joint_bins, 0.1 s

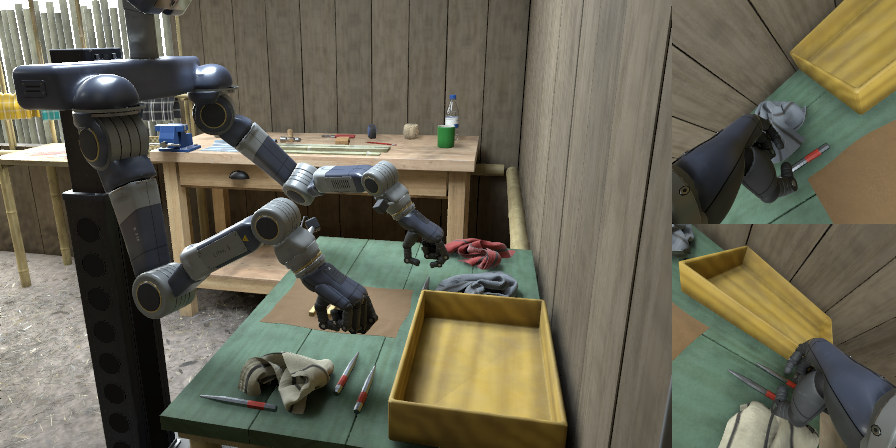R joints 22 25 -12 95 9 -82 -4, 546 -274 86, 0 1 -100, 100 -4 0, 10, tips 17 29 105, 18 64 107, 6 43 73, -10 40 65, -21 39 59. L joints 22 49 -57 70 23 -67 30, 638 123 62, 0 0 -100, -100 7 0, 12, tips 17 -27 106, 18 -65 108, 6 -44 74, -10 -40 66, -21 -39 59. Torso joints 569. Base. Camera 776 -1149 580, -26 92 -30, 97 26 -2

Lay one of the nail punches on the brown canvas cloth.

128 127 128 128 128 129 128 32 128 128 128 128 128 128 128 128 128 128 128 128 128 128 128 128 128 128 128 128 128 128 33 128 128 128 128 128 128 128 128 128 128 128 128 128 128 128 128 128 128 128
